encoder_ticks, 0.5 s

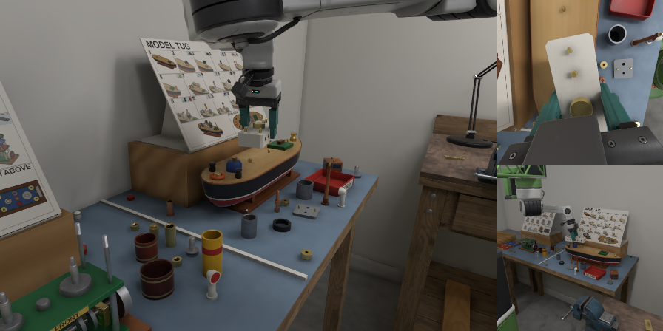R joints -47 82 98 119 -83 -73 16, 679 -135 201, 1 -25 -97, -100 -3 0, 58. Torso joints 554. Base. Camera 466 618 376, 29 -90 -32, -95 -31 3
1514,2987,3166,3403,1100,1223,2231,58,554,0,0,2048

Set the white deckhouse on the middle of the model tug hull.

1671,2949,3190,3323,1116,1239,2311,51,552,0,0,2048
